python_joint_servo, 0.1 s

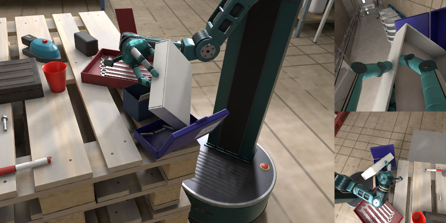R joints 54 20 78 109 -88 143, 469 -144 195, 43 89 -17, -66 18 -73, 15, tips 0 -4 146, 19 11 153, -18 11 153. Torso joints 572. Camera 1148 228 643, -72 -35 -59, -48 87 7
arm.servo_j([0.945, 0.354, 1.369, 1.911, -1.535, 2.503])
arm.gripper.move(0.015)
arm.move_thumb(0.000, -0.004, 0.146)
arm.move_index(0.019, 0.011, 0.153)
arm.move_middle(-0.018, 0.011, 0.153)
torso.move(0.572)

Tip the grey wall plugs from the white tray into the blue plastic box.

arm.servo_j([0.945, 0.354, 1.369, 1.911, -1.534, 2.507])
arm.move_thumb(0.000, 0.017, 0.129)
arm.move_index(0.012, 0.007, 0.150)
arm.move_middle(-0.014, 0.009, 0.151)
